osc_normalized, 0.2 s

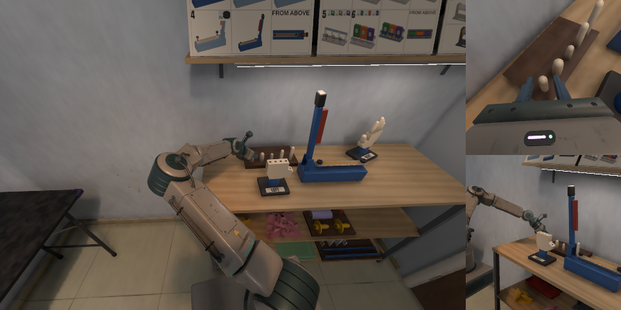R 678 -148 77, 38 -63 -68, -86 -51 -1, 41. Base. Camera 5 130 704, 73 -18 -66, -24 -97 0

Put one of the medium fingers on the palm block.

[0.000, 0.002, -0.002, 0.000, 0.000, 0.000, 0.98, 0.000, 0.000, 0.000]
